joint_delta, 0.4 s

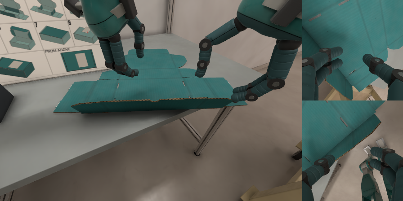R joints 71 63 -65 126 -101 75 22, 375 -130 119, 11 21 -97, -56 -79 -24, 60, tips 0 -39 146, 12 38 147, -12 38 147. L joints 72 44 -63 115 -122 80 58, 453 39 122, 36 -21 -91, 82 -39 41, 34, tips 0 26 145, 12 -24 147, -12 -25 147. Torso joints 486. Base. Head 0 44. Camera 190 0 246, 72 0 -70, 0 -100 0

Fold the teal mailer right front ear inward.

R486569485498550475264501t500500500i500500500m500500500 L494437505550460603736501t500500500i500500500m500500500 B500500500 E500500
